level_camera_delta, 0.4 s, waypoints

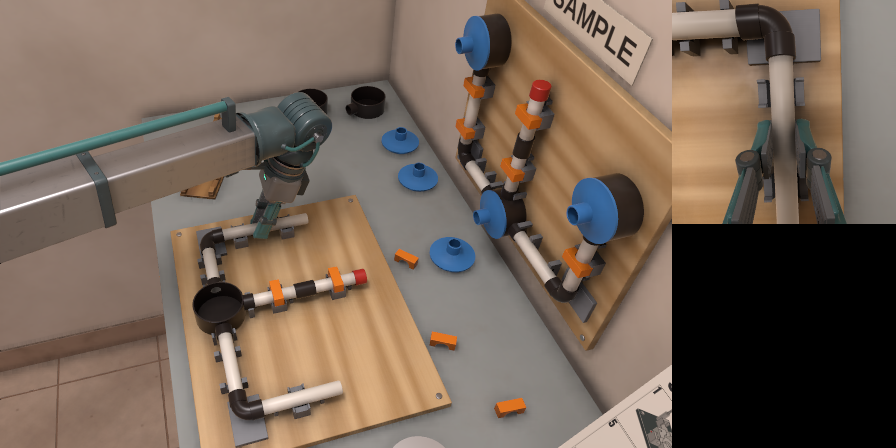R -127 771 738, -36 93 -11, -27 0 96, 18. Base. Camera 1662, 1 72 69, 100 -1 0

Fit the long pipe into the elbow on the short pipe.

R500501500500500500515 B500500500
